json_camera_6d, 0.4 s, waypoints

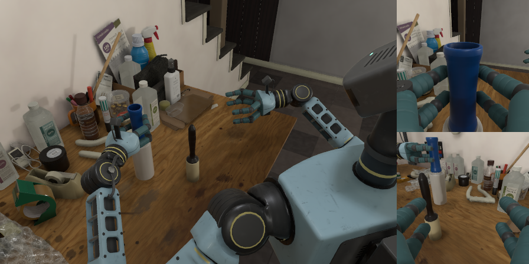R 114 -81 962, -98 18 0, -11 -62 77, 88, tips 18 -52 131, 19 52 132, -19 52 131, -19 -52 131. L -174 -27 827, 20 -59 79, 98 13 -15, 30, tips 19 23 130, 19 -23 130, -19 -22 130, -19 23 130. Camera 1655, 0 -78 -63
{"right": {"position": [0.114, -0.081, 0.962], "rotation": [-0.143, -0.761, -0.633, -0.111, -0.623, 0.774], "gripper": 0.088, "thumb": [0.018, -0.052, 0.131], "index": [0.019, 0.052, 0.132], "middle": [-0.019, 0.052, 0.131], "ring": [-0.019, -0.052, 0.131]}, "left": {"position": [-0.174, -0.027, 0.827], "rotation": [0.013, -0.800, -0.599, 0.980, 0.129, -0.150], "gripper": 0.030, "thumb": [0.019, 0.023, 0.130], "index": [0.019, -0.023, 0.130], "middle": [-0.019, -0.022, 0.130], "ring": [-0.019, 0.023, 0.130]}}

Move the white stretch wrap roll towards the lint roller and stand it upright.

{"right": {"position": [0.115, -0.081, 0.962], "rotation": [-0.142, -0.761, -0.633, -0.110, -0.623, 0.774], "gripper": 0.088, "thumb": [0.018, -0.052, 0.131], "index": [0.019, 0.053, 0.131], "middle": [-0.019, 0.052, 0.131], "ring": [-0.019, -0.052, 0.131]}, "left": {"position": [-0.210, 0.041, 0.782], "rotation": [0.015, -0.792, -0.611, 0.965, 0.172, -0.199], "gripper": 0.015, "thumb": [0.019, 0.013, 0.128], "index": [0.019, -0.007, 0.125], "middle": [-0.019, -0.007, 0.124], "ring": [-0.019, 0.007, 0.125]}}
